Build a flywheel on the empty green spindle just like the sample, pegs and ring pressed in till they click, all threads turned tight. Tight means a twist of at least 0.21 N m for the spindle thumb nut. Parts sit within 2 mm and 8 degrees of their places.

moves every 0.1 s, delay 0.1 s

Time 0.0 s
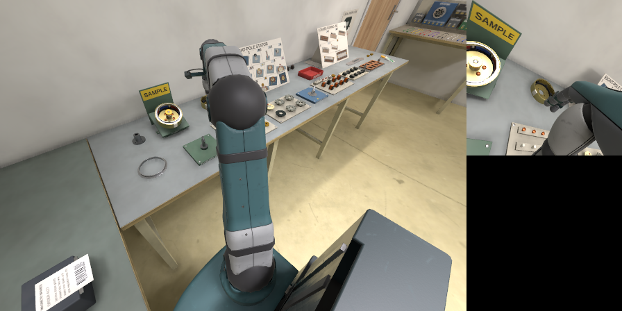C546 R475599435500600500481500598096t515488623i521606624m504606625e501541320 E454546

hold
B500500498
B500500491
B499500482
B499500472
R501500500 B498500464
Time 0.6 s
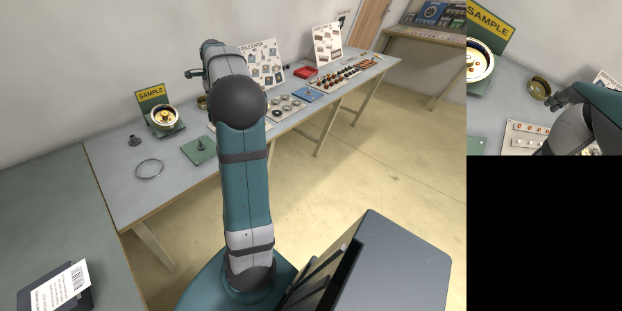C546 R475599435500600500481500598096t515488623i521606624m504606625e501541320 E454546

B498500455
R501500500 B497500448
B497500441
R501500500 B497500435
B497500429
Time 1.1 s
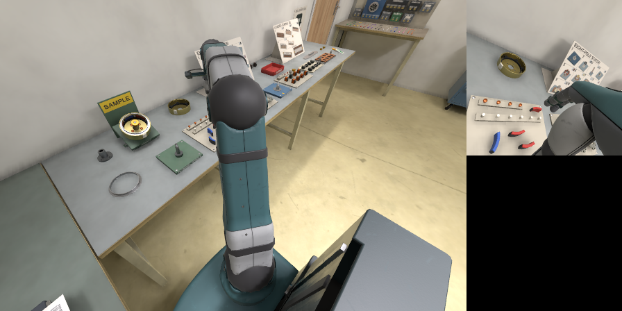C546 R475599435500600500481500598096t515488623i521606624m504606625e501541320 E454546

B497500424
B497500420
B496500418
B496500416
R501499500 B496500415
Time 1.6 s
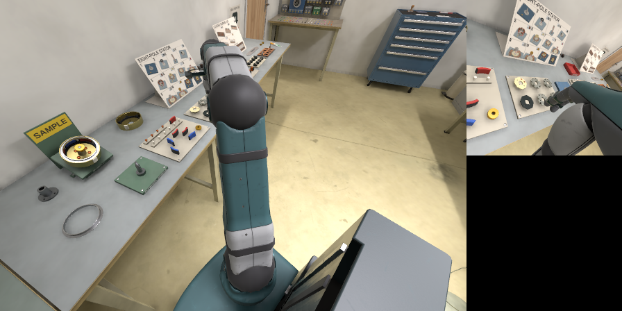C546 R475600435500600500481500598096t515488623i521606624m504606625e501541320 E454546

B496500415
B496500417
B496500419
B496500421
B497500426
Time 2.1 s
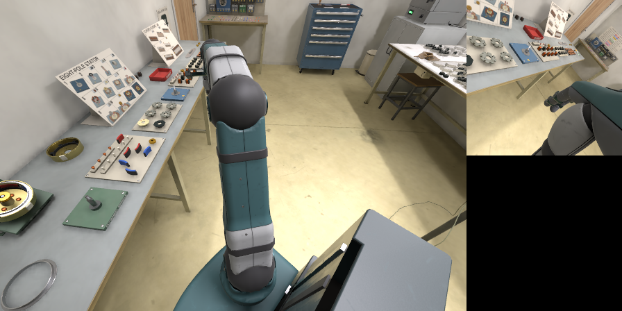C546 R475599435500600500481500598096t515488623i521606624m504606625e501541320 E454546

B497500431
B497500437
R500500500 B497500444
B498500451
B498500459
